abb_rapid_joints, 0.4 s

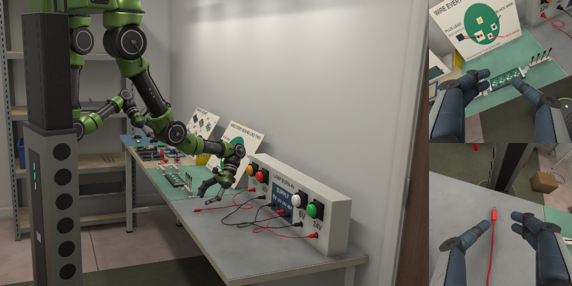R joints 3 23 53 -24 -110 -110, 433 -241 57, -64 33 -69, 11 93 34, 36, tips 0 -27 145, 12 26 147, -12 26 147. L joints 17 -13 127 49 -111 27, 460 179 250, 69 -32 -65, -63 -70 -32, 35, tips 0 27 146, 12 -26 146, -12 -26 146. Torso joints 726. Base. Camera -643 -1603 692, 62 75 -22, 78 -63 3
T_ROB_R: MoveAbsJ [3.1,23.0,52.6,-23.8,-109.9,-109.8], vmax, fine, tool0;
T_ROB_R: g_MoveTo 35.6;
T_ROB_R: Set_thumb [0.0,-26.9,145.2];
T_ROB_R: Set_index [11.5,25.8,146.6];
T_ROB_R: Set_middle [-11.5,26.0,146.6];
T_ROB_L: MoveAbsJ [16.6,-13.1,126.9,49.2,-110.9,26.7], vmax, fine, tool0;
T_ROB_L: g_MoveTo 35.5;
T_ROB_L: Set_thumb [0.0,27.0,145.5];
T_ROB_L: Set_index [11.5,-25.6,146.0];
T_ROB_L: Set_middle [-11.5,-25.6,146.0];
Set_torso [725.9];
Set_base [0.0,0.0,0.0];

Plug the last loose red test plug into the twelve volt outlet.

T_ROB_R: MoveAbsJ [-0.9,24.2,47.0,-29.2,-106.1,-117.5], vmax, fine, tool0;
T_ROB_R: g_MoveTo 35.3;
T_ROB_R: Set_index [11.5,25.9,146.6];
T_ROB_R: Set_middle [-11.5,26.6,146.5];
T_ROB_L: g_MoveTo 35.4;
T_ROB_L: Set_thumb [0.0,26.6,145.1];
T_ROB_L: Set_index [11.5,-26.0,146.1];
T_ROB_L: Set_middle [-11.5,-26.0,146.1];
